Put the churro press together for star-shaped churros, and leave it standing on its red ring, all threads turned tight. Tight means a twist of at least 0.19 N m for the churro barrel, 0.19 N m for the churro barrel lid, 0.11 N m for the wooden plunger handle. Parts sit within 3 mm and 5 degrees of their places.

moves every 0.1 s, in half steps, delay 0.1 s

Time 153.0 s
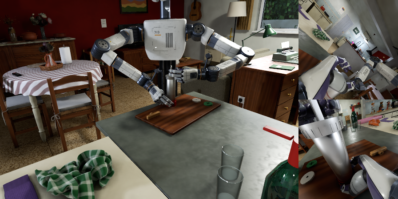C522 R527623535574567505506500400057t514511624i524582625m506582625r490543556l478541551e424544560 L530575534420500560560501580036t515479624i524428625m506428625r490460566l479461560e648567573

L498500501
hold
Rt501539491i499479497m500482496
Rt500519498i499490499m500492499
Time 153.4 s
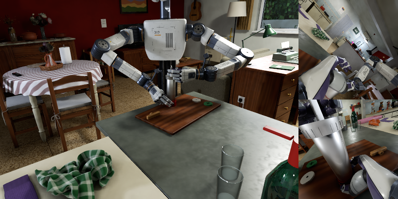C522 R527623535574567505506500400057t514511624i524582625m506582625r490543556l478541551e424544560 L529575535420500560560501580036t515479624i524428625m506428625r490460566l479461560e648567573

Rt500499500i500501500m500501500
Rt500497500i499503500m500502500
Rt500496500i500505500m500504500
Rt500488499i500512500m500512500r500498502l500499502
